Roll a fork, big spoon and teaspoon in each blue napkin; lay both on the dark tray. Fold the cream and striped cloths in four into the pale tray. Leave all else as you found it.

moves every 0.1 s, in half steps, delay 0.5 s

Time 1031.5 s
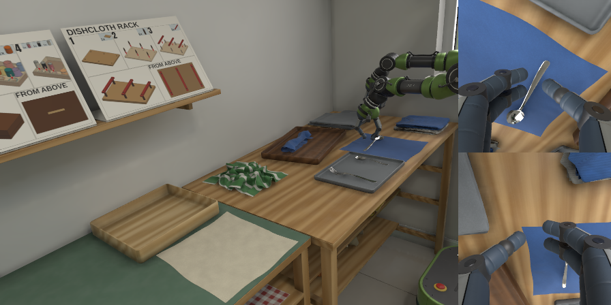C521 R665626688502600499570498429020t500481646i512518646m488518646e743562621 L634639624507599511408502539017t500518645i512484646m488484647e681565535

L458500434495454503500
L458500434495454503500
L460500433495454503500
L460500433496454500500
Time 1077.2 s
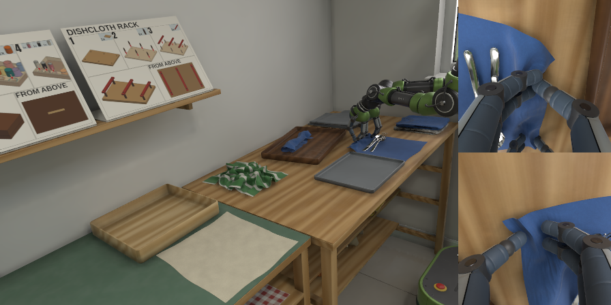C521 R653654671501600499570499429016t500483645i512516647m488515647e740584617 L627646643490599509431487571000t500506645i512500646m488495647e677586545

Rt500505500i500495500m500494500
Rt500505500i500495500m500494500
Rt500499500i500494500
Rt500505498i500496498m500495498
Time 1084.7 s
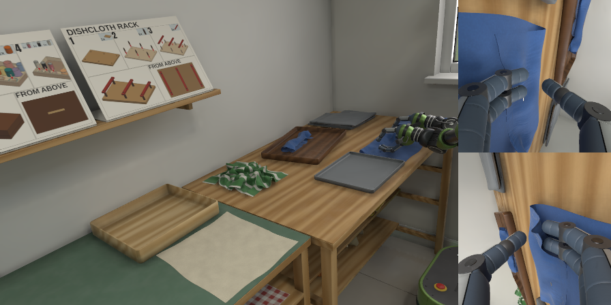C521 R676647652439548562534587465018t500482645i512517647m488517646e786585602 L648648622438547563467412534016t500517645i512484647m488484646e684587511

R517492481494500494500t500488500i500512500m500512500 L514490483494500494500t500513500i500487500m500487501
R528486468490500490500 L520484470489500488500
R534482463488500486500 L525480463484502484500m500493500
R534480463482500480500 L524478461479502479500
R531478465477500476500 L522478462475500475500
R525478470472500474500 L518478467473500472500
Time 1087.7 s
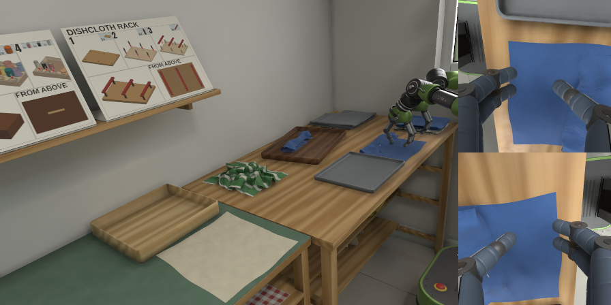C521 R691641634501600499570499428042t500470645i512529647m488529646e785585598 L658641602501600500430501572042t500530646i512471647m488471647e690585506

R503512496t500502500i500498500m500498500 L503512498t500497500i500502500m500502500
R503520496t500506498i500495499m500495499 L505522497t500494498i500504499m500505499
R503528496500498500500t500499501i500500501m500500501 L504528495t500501500i500500501m500501500
R503534496 L506534494498500501500
R503538496t500497501 L506538494m500499500
R503538496t500499500i500501500 L507538496t500501501
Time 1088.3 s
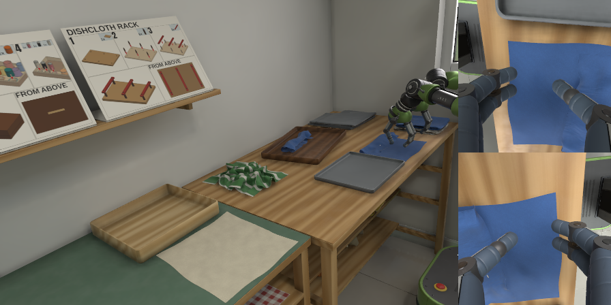C521 R691641634501600499570499428038t500472645i512527646m488527646e785585598 L658641602501600500430501572040t500529646i512472646m488472647e690585506

R502536495 L505536497
R502530495 L505530497501500502500
R503524496 L505524497
hold
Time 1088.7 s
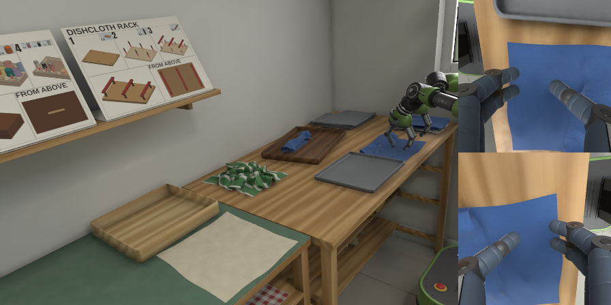C521 R691645634501600499570499429035t500473645i512526647m488526647e786585598 L659645602501600500430501572035t500527645i512474647m488475646e690585506

hold
hold
hold
L499500498
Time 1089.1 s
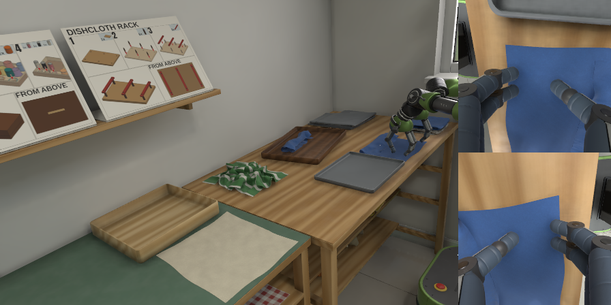C521 R691651633501600499570499429037t500472645i512526647m488526647e786585598 L659651601501600499430501572037t500528646i512473647m488474646e689585506

R500502500 L499502498
R500504500 L500506500
R500506500 L502506499
R501506497 L502508499
R501506497 L502508499
R501506497
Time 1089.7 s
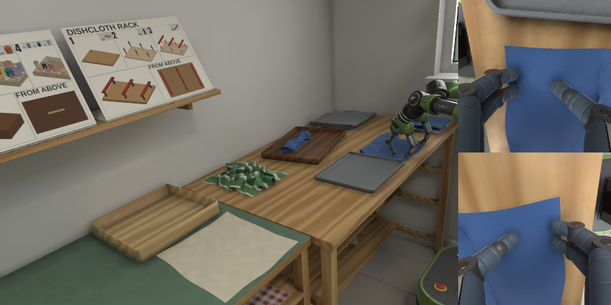C521 R692653633501600499570499429037t500472645i512527647m488526647e786585598 L660653601500600499430501572037t500528646i512473647m488474646e689585505

Li500501500
hold
R500506500m500501500
hold
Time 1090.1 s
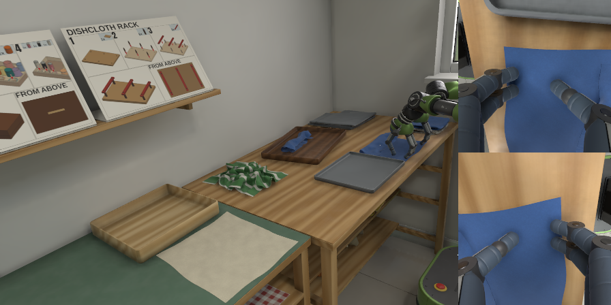C521 R691654633501600499570499429037t500472645i512527647m488526647e785585598 L660653601500600499430501572037t500527646i512473647m488474646e689585505

hold
R502506499t500504500i500495500m500495500 Lt500495500i500505500m500504500
L502506499
Rt500504500i500495500 Lt500495500i500505500m500504500
R502504499500500500500t500504500i500495500m500495500 L501504497t500495500i500505500m500504500
Rt500504500i500495500m500496500 Lt500495500i500505500m500504500
Rt500504500i500495500m500496500 L501506497t500495500m500504500
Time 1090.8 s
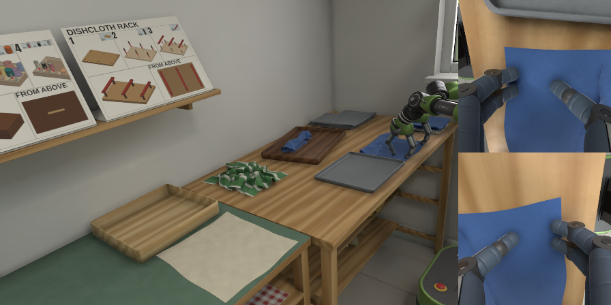C521 R691654633501600500570499429037t500473645i512527647m488526646e785585598 L660653601500600499430500572037t500527645i512474647m488474646e689585506

R502506499t500504500i500495500m500496500 Lt500495500i500505500m500504500
Rt500504500i500496500m500496500 Lt500496500i500504500m500504500
Ri500496500m500496500 Lt500496500i500504500m500504500
R502504499t500504500i500496500m500496500 Lt500496500i500504500m500504500
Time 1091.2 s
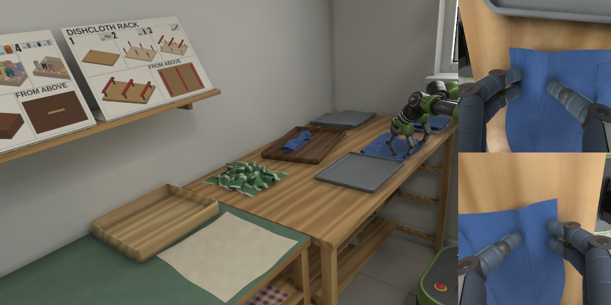C521 R691654633501600500570499429028t500477645i512521646m488522646e785585598 L660654601500600500430500572027t500523645i512479646m488478646e689585506

Ri500496501m500496501 Lt500496500i500504500m500504500
Rt500503501i500496501m500496501 Lt500496501i500504501m500504501
R502506499t500503500i500496500m500496500 Lt500496501i500504501m500504501
Rt500504500i500495500m500495500 Lt500496500i500504500m500504500
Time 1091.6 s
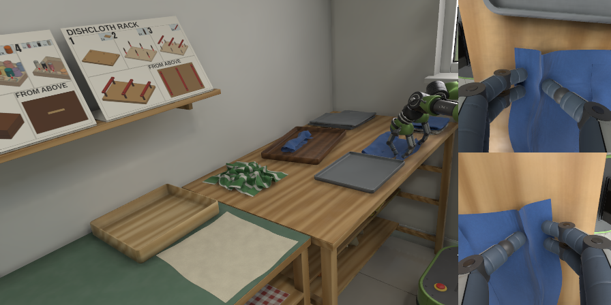C521 R691654633500600500570499429018t500481645i512516646m488517646e786585598 L660654601500600500430500572017t500517645i512484646m488483646e689585505

Rt500505500i500495500m500495500 Lt500495500i500505500m500505500
R502504499i500495500m500496500 Lt500495500i500506500m500505500
Rt500504500i500495500m500495500 Lt500495500m500505500
R502506499t500499500i500494500m500495500 L501506497t500500499i500506500m500506500
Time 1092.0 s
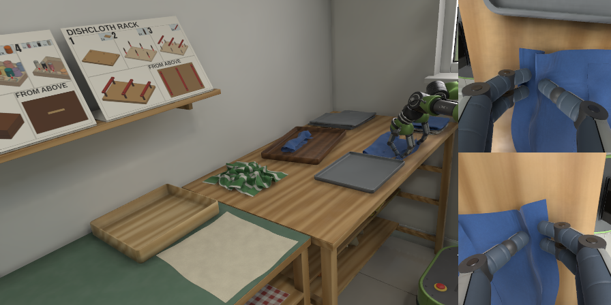C521 R691654633501600500570499429010t500485645i512511647m488512647e786585598 L660654601500600500430500572008t500512645i512488646m488487646e689585505

Ri500494500m500495500 Lt500501499i500506499m500507499
Rt500502499i500498499 Lt500494498i500505498m500505498
Rt500511496i500494496m500494497 Lt500484494i500509495m500509495
R501506502t500519492i500488494m500489494 Lt500477489i500514492m500514492
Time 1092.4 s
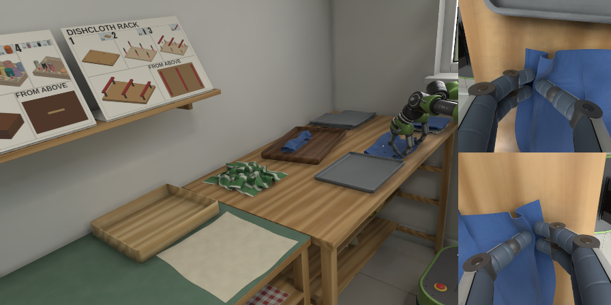C521 R691654633500600500570500429002t500488646i512507647m488508647e785585598 L660653601500600500430500572000t500509646i512492647m488491647e689585506

Rt500523488i500483491m500485491 Lt500477487i500516491m500516491
Ri500485492 L501504497t500479488m500515492
R503504498t500519490
Rm500487493 L501504497
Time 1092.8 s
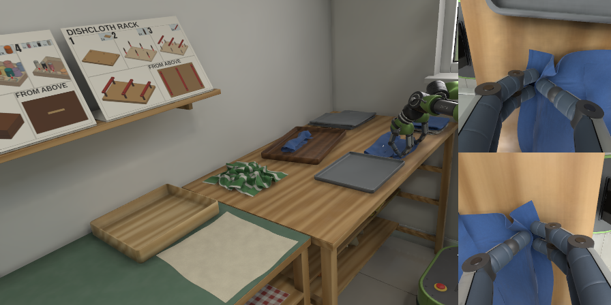C521 R691653633500600500570499429000t500486646i512504647m488504647e786585598 L660653601500600500430500572000t500511646i512496647m488495647e689585505

L501506497
R502506499
hold
hold
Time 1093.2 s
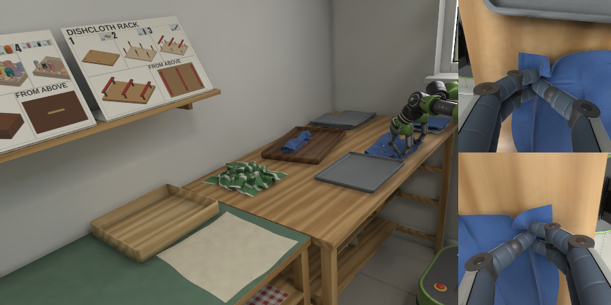C521 R691654633500600499570499429000t500491644i512502646m488502645e785585598 L660654602500600500430500572000t500506645i512496646m488496646e689585506

hold
L502506499
hold
R501506497
hold
L502508499
L502506499
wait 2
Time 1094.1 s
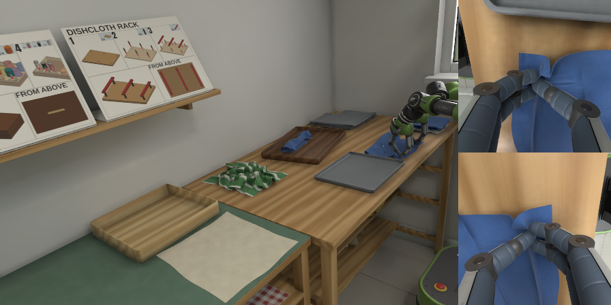C521 R691654633500600500570500429000t500491644i512502646m488502645e785585598 L660654602500600499430500572000t500506645i512496646m488496646e689585506

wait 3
R502500499 L502500499499498498500
R502494499497500499500 L501494502
R498484501496500497500 L497484504498498497500
R497472502495500496500 L495474507497500495500
R494464506 L493466508495500496500
R492462507495502496500 L491464512495500496500
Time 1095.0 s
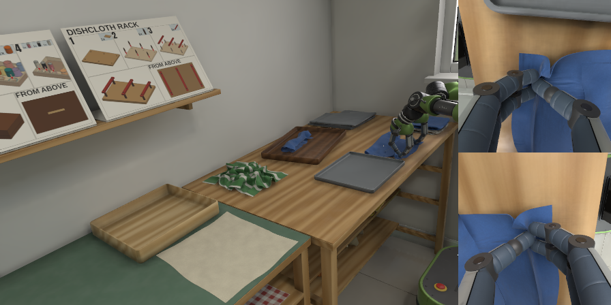C521 R691654633500600500570500429000t500491644i512502645m488501645e785585599 L660654602500600499430500572000t500506645i512496646m488496646e689585506

R490462510494502494500 L489464513494500494500
R486464512493500492500 L487464514493500492500
R484466513493500492500 L486466517493500492500
R482466517491500491500 L483466519491500491500
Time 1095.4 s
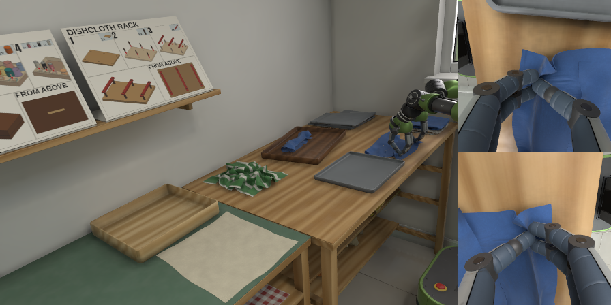C521 R691651633502600498570497429000t500492644i512502646m488501645e785585599 L659651602502600498430503571000t500506645i512496646m488496646e689586507

R483468519491500491500 L483470519492500493500
R481472520492500493500 L480472518492500493500
R485478518494500494500 L484478516494500494500
R487484514495500496500 L486482512494500494500
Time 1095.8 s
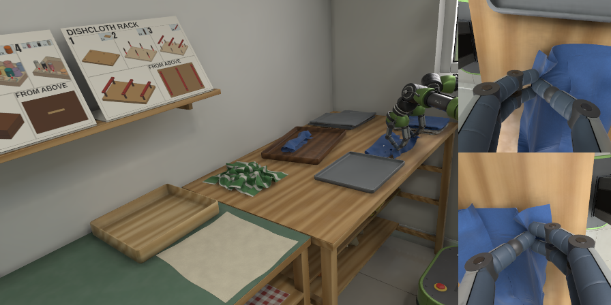C521 R689646635505600495570493429000t500492644i512502646m488501645e781586599 L658646605505600495430507571000t500506645i512496646m488496646e689586511

R493490508
hold
hold
hold
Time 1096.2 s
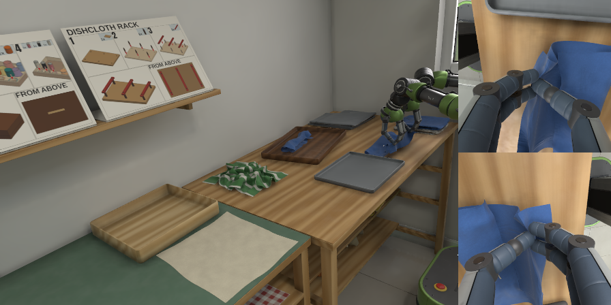C521 R686641638509599490569486429000t500492644i512502645m488501645e774587600 L655641607510599491430513570000t500506645i512496646m488496646e688587517

R497494502499500498500 L497496504499500498500
R490490508497500495500 L491492509496500497500
R484486516494500494500 L485486518494500494500
R478484522491500491500 L478482522492500493500
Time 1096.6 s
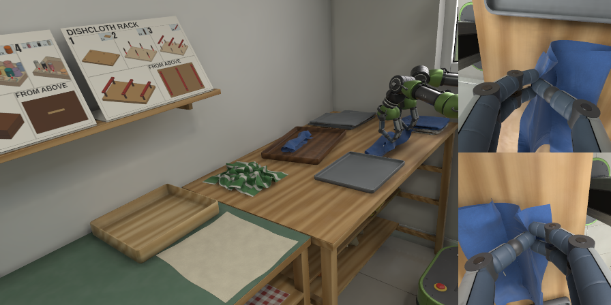C521 R684639639511599488569484430000t500492644i512502645m488501645e771588602 L653639609512599489431516570000t500506645i512496646m488496646e687588521

R473482526490500490500 L473482526491500491500
R471482530489500488500 L473484529488502491500
R469488531489500488500 L470488533487502489500
R469492531489500488500 L470492533487500489500
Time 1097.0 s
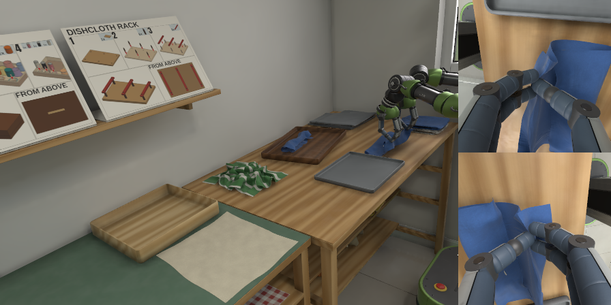C521 R684638640512598488569483430000t500492644i512502645m488501645e769588602 L653638610513598488431518570000t500506645i512496646m488496646e686588522

R467496532486500487500 L468496534486500487500
R467500535486500487500 L468500534488500486500
R467502535486500487500 L467502535486500487500
R467506535486500487500 L466506533486500487500
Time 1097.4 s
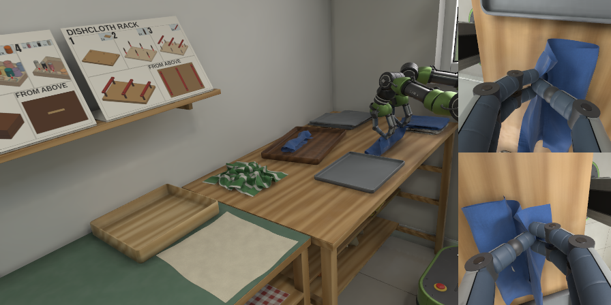C521 R679636644518597482568475431000t500492644i512502645m488501645e761588606 L648636614517597482432525569000t500506645i512496646m488496646e683588531

R468508534485500485500 L466508533485500485500
R470512533485500485500 L469510531485500485500
R470516533485500485500 L469514531485500485500
R469520531485500485500 L471520530485500485500
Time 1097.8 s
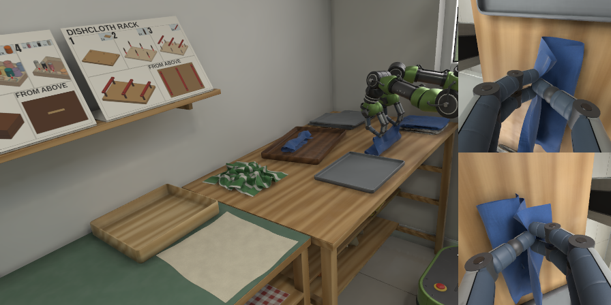C521 R674636649525594475566465433000t500492644i512502645m488501645e750587611 L643636619524594475434535567000t500506645i512496646m488496646e678586542

R470524528485500485500 L471524530485500485500
R474526528485500485500 L473528529485500485500
R475530525486500487500 L473530526486500487500
R477532524486500487500 L477532524486500487500
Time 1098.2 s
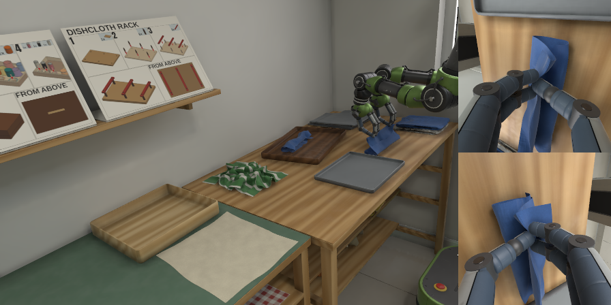C521 R669637655532589467562454437000t500492644i512502645m488501645e738584618 L638637624532589467438546563000t500506645i512496646m488496646e671583553

R478532522488500486500 L480530522488500486500
R479530521489500488500 L481530520489500488500
R485524518490500490500 L484526516490500490500
R489518513492500493500 L488520511492500493500
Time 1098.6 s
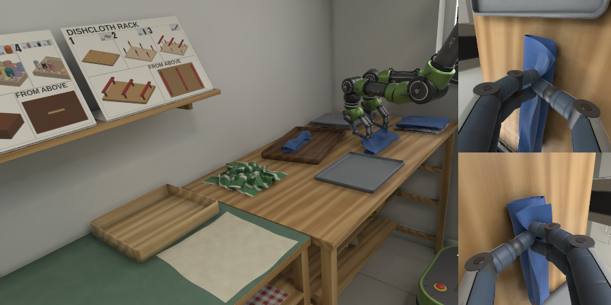C521 R664641660540582460558443441000t500491644i512502645m488501645e727578626 L633641629539583460442556559000t500506645i512496646m488496646e664578564

R495510507495500496500 L494510506495500496500
hold
hold
R503498496
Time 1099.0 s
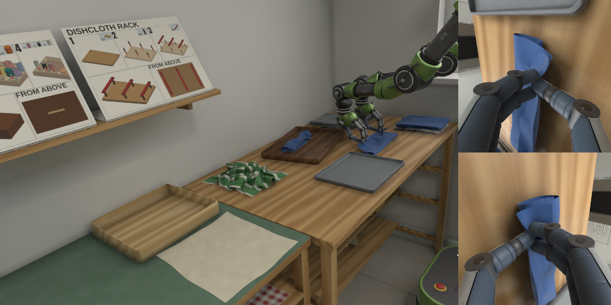C521 R661646663546576454553435446000t500491644i512502645m488501645e716570634 L630646633545576453447565554000t500506645i512496646m488496646e657569576

hold
hold
hold
hold
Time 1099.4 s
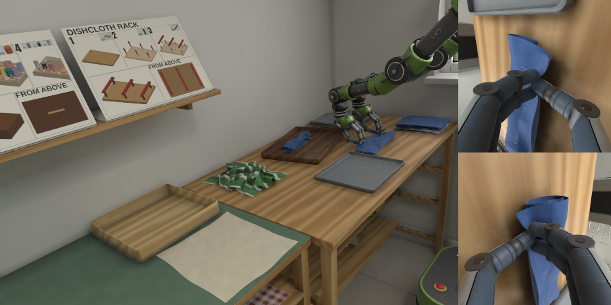C521 R659649665548573451551432448000t500491644i512502645m488501645e710563639 L628648634547573451449568552000t500506645i512496646m488496645e652562583

hold
hold
hold
hold
hold
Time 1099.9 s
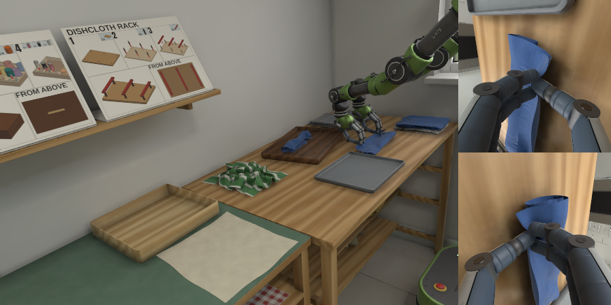C521 R659649665548573452551432448000t500491644i512502645m488501645e710563639 L628648634547573451449568553000t500506645i512496646m488496645e652562583

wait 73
R498498501501500502500 L502498499
R496498505504500503500 L500500500
R493500508505500504500 L498502501503498501500
R493500508506500506500 L497502502504498503500
R493500508506500506500 L497502502
R493500508506500506500 L498500501502500503500
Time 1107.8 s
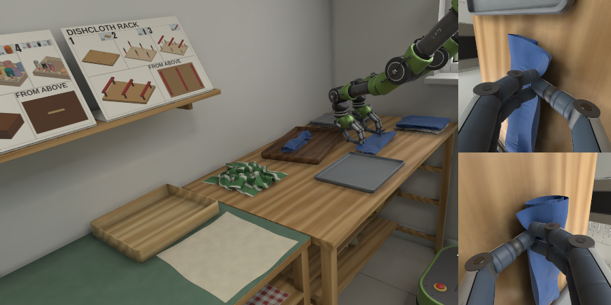C521 R659649665548573452551432448000t500491644i512502645m488501645e710563639 L628648634547573451449568553000t500506645i512496646m488496645e652562583

R496498505505500504500 L499500498
hold
R502498499
hold
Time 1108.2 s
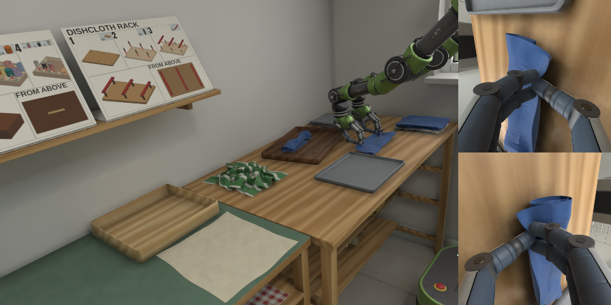C521 R658649666547575453552434446000t500491644i512502645m488501645e709563639 L628649635547574452448567553000t500506645i512496646m488496645e651562583

hold
hold
hold
hold
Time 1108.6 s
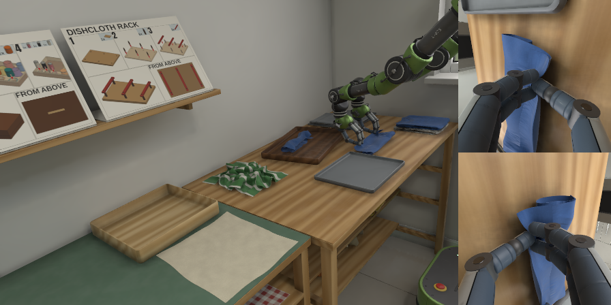C521 R657649667544577455554437445000t500491644i512502645m488501645e710564638 L627649635546575453447566553000t500506645i512496646m488496645e652561583

hold
L503496496
R502498499501500502500t500516492i500489494m500491495 L503496498503500501500t500483490i500513493m500511494
R500496500t500504497i500501498m500502499 L502496499t500496496i500501497m500500498
R498494501502500503500t500491501i500514501m500515502 L500494500504500503500t500511500i500488500m500487501
R498492501505500504500t500486502i500519502m500519502 L497492502505500504500t500516501i500483501m500483501
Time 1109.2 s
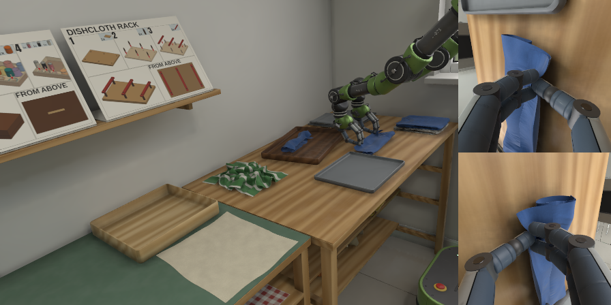C521 R657649667544577455554437445000t500491644i512502645m488501645e710564638 L627649635546575453447566553000t500506645i512496646m488496645e651561583

R497492504506500506500t500486502i500518502m500518502 L496492505506500506500t500517502i500483502m500483502
R496492505506500506500t500492501i500510501m500510501 L494492506506500506500t500509501i500490501m500491501
R496492505506500506500i500503500m500504500 L494492506506500506500i500497500m500497500
R496492505506500506500 L494492506506500506500
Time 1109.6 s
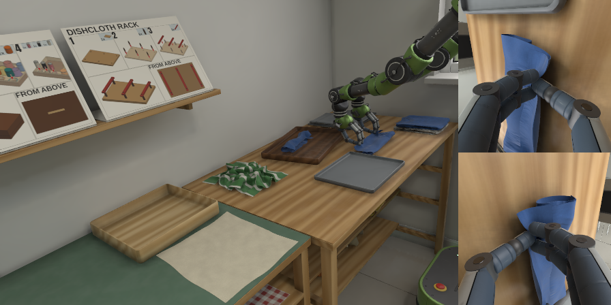C521 R657649667544578455555437445000t500492644i512502645m488502645e710564638 L627649635546576453447566554000t500506644i512496646m488496645e652562583

R497494504505500504500 L496492505506500506500
R497494504505500504500 L496492505505500504500
R497494504 L498494501504500503500
hold
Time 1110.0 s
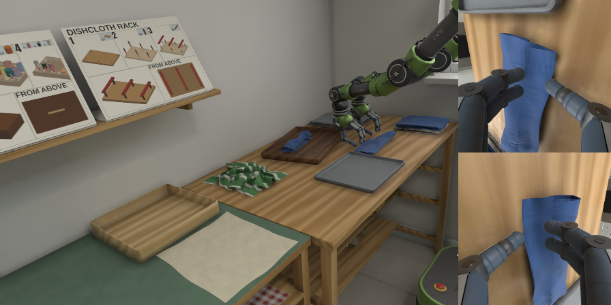C521 R656648668542580457556440443025t500478645i512521647m488521647e712566637 L626648636544578455445563555026t500522645i512479647m488479647e653564581

hold
hold
hold
R502492495505500504500t500492500i500508500m500508500 L502494499505500504500t500509500i500491500m500491500
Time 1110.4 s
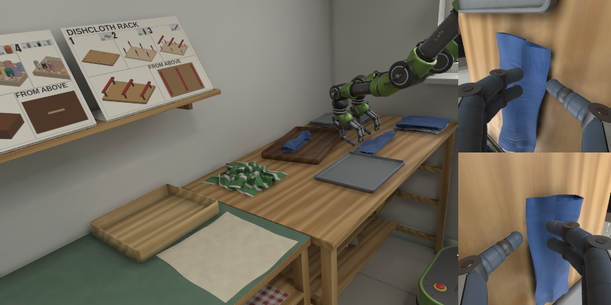C521 R655648669540582459558443442027t500477646i512521647m488521647e713567636 L625648638542581458443559557027t500522645i512479647m488479646e654566580

R502486492509500509500t500488500i500512500m500512500 L504486500509500509500t500512500i500488500m500488500
R502478487515500515500t500490500 L506478499516502516500
R505470484520500519500m500506500 L510470497521502521500
R505466481523502521500 L513468495525500525500
R506466478527502524500 L515468494529500527500
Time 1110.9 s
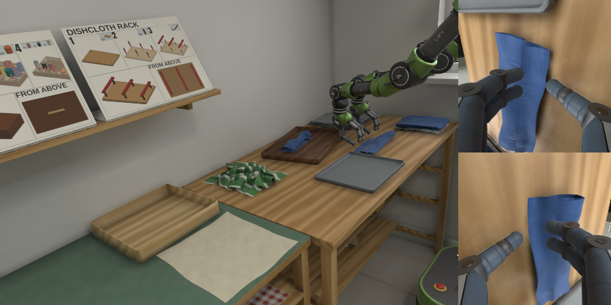C521 R655647670539583460558444441027t500477646i512521647m488521647e713567636 L625647638541581459443559558027t500522645i512479647m488479646e654566579

R506472478528500526500 L517472493529500527500
R508478477528500526500 L516478491530500529500
R509484475529500527500 L517484490530500529500
R510488474529500527500 L519488489530500529500
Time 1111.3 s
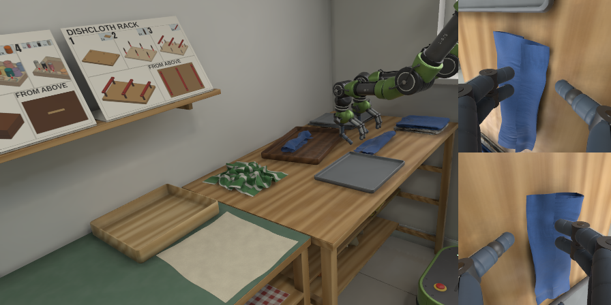C521 R654645669534588466562452438049t500467646i512532647m488532647e720573631 L625645638535586464440550562049t500534645i512468647m488468646e659572573

R514492472530500529500 L523488487530500529500
R514492472530500529500 L525490484530500529500
R517494470530500529500 L529492482530500529500
R518494467530500529500 L529494479530500529500
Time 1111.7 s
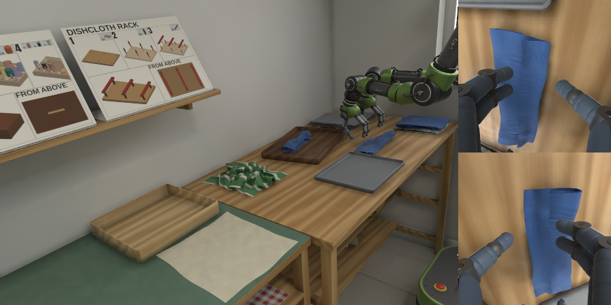C521 R655640666521596479567471431050t500466646i512533647m488533647e731580623 L627641638521595479433530568050t500534645i512467647m488467646e667580561

R520496466530500529500 L532494480530500529500
R522496465530500529500 L533494477530500529500
R523496467529500527500 L533496477529500527500
R521498468526500527500 L533498477528500526500
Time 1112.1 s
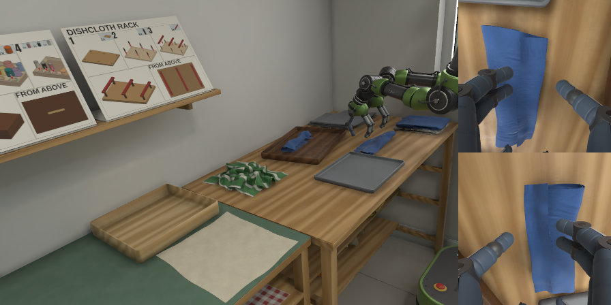C521 R656639662505600495569493428050t500466646i512533647m488533647e744585614 L630639636505600495430507571050t500534645i512467647m488467646e675585548

R518498471522498522500 L528500480523500521500
R515500478517498518500 L522500483519502517500
R510500485511500512500 L515500489
hold
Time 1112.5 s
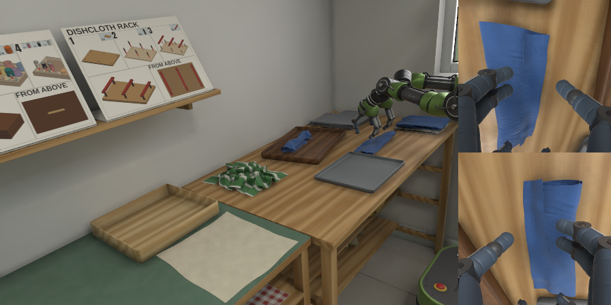C521 R659638657489599512569516429050t500466646i512533647m488533647e758588607 L634638634488599511431484570050t500534645i512467647m488467646e682588534

L503498498
R502500499 L502498499501500502500
hold
hold
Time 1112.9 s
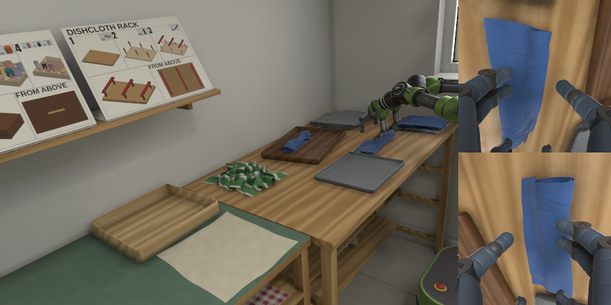C521 R662638653476594524566534433050t500466646i512533647m488533647e769588603 L639638631476594524434466567050t500534645i512467647m488467646e686588522

hold
R498500501 L500504500
R496502505503498501500 L497508502
R491504509 L492514507503498501500
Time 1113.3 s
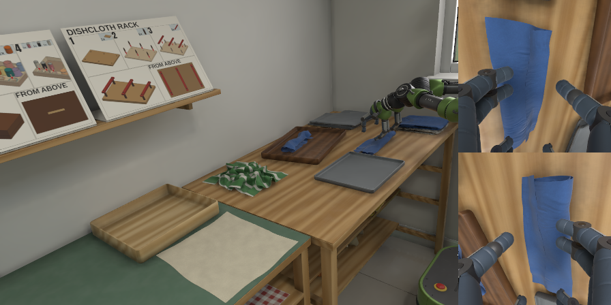C521 R662638652474593527564538433050t500466646i512533647m488533647e771588602 L639638630474593527435463567050t500534645i512467647m488467646e686588520

R489508513 L490518510
R485510515504500503500 L489524513504500503500
R485514515 L489526513504500503500
R485520515504500503500 L488532511
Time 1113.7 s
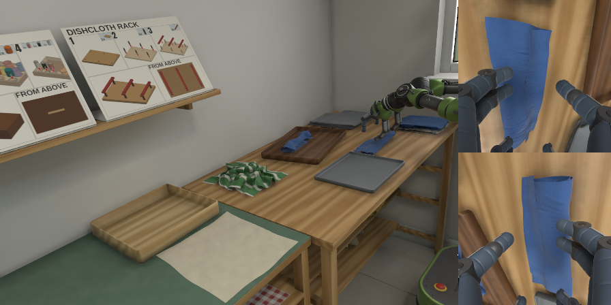C521 R662638652474593527564538433050t500466646i512533647m488533647e771588602 L639638630474593527436462567050t500534645i512467647m488467646e686588520

R487522514 L488532511
R487524514501498502500 L489528513501500502500
R485520515 L487522514
R482516517 L483514519
